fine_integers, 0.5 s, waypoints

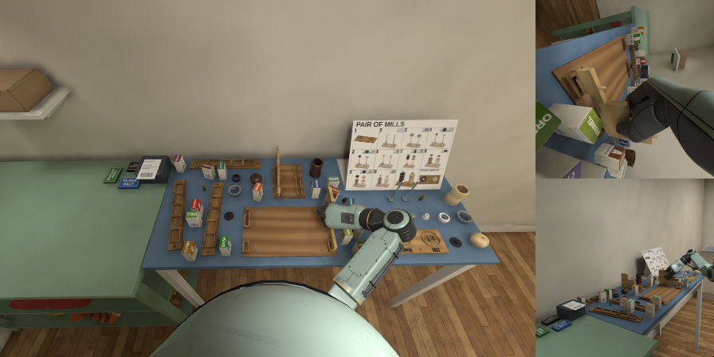R 577 -187 90, 70 7 -71, -9 100 0, 5, tips 19 42 148, 31 66 150, 8 67 149, -14 51 68. Base. Head 5 50. Camera 106 6 835, 64 5 -77, 8 -100 0
57743,-18667,8993,-1076,23536,497,518,1945,4237,14832,3087,6625,14954,763,6705,14928,-1361,5126,6762,0,0,0,798,8787

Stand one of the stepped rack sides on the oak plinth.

57716,-18607,8493,-1022,23542,925,0,2141,5689,14381,2905,5786,14665,711,6100,14734,-1357,5060,6758,3,0,1,800,8787
